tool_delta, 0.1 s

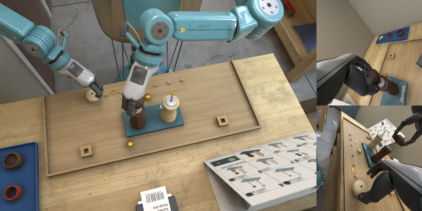R -213 736 393, 0 100 0, 86 0 -51, 60, tips 15 10 124, 24 85 126, 6 85 126. L -41 605 286, 0 100 0, 36 0 93, 42, tips 16 -18 124, 24 -75 125, 7 -74 125. Base. Camera 819, 3 91 41, 100 -4 0

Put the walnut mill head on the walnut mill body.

R500500500500500500501t500499500i500499500m500499500 L499499503500500500485t501489498i499506499m500506498 B500500500
